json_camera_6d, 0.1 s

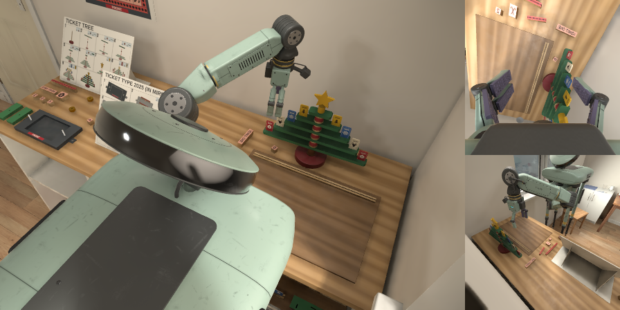R 141 -170 1109, -4 67 74, 20 -72 66, 106. Base. Camera 986, 0 -69 -73
{"arm": {"position": [0.141, -0.170, 1.109], "rotation": [-0.979, -0.172, 0.106, 0.199, -0.721, 0.664], "gripper": 0.106}, "base": [0.000, 0.000, 0.000]}

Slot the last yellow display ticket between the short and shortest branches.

{"arm": {"position": [0.122, -0.175, 1.114], "rotation": [-0.982, -0.166, 0.091, 0.183, -0.721, 0.668], "gripper": 0.120}, "base": [0.000, 0.000, 0.000]}
